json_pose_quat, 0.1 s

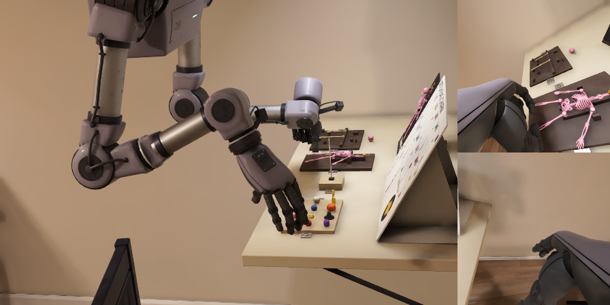R 326 -305 162, -8 23 -97, 84 -50 -19, 96, tips 15 -12 123, 26 105 124, 5 106 125, -16 106 122, -40 102 103. L 290 362 50, 3 2 -100, 30 -95 -1, 5, tips 16 -32 108, 22 -61 110, 5 -43 74, -11 -40 66, -27 -38 59. Base. Camera 628 -1578 724, -28 91 -32, 96 26 -11
{"right": {"position": [0.326, -0.305, 0.162], "rotation": [0.121, -0.867, -0.483, -0.019], "gripper": 0.096, "thumb": [0.015, -0.012, 0.123], "index": [0.026, 0.105, 0.124], "middle": [0.005, 0.106, 0.125], "ring": [-0.016, 0.106, 0.122], "little": [-0.040, 0.102, 0.103]}, "left": {"position": [0.290, 0.362, 0.050], "rotation": [0.008, -0.988, -0.153, -0.016], "gripper": 0.005, "thumb": [0.016, -0.032, 0.108], "index": [0.022, -0.061, 0.110], "middle": [0.005, -0.043, 0.074], "ring": [-0.011, -0.040, 0.066], "little": [-0.027, -0.038, 0.059]}, "base": [0.000, 0.000, 0.000]}

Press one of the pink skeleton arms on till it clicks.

{"left": {"position": [0.300, 0.361, 0.059], "rotation": [0.037, -0.995, -0.045, -0.076], "thumb": [0.015, -0.032, 0.108]}}
